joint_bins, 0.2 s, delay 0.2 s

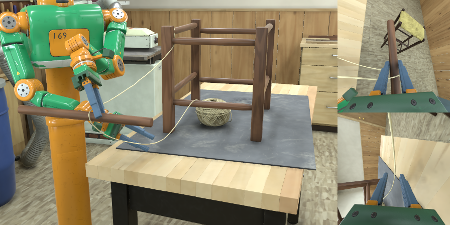R joints 16 -4 -53 66 -158 14 77, 395 168 56, 54 73 -41, -24 -34 -91, 34. L joints 43 -15 -39 83 -14 -95 -86, 501 -6 198, 67 7 -74, 63 -58 51, 24. Torso joints 856. Camera 1485 -257 499, -87 40 -28, 42 91 -1

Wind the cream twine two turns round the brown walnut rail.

128 128 128 128 128 128 128 108 128 128 128 128 128 128 128 0 128
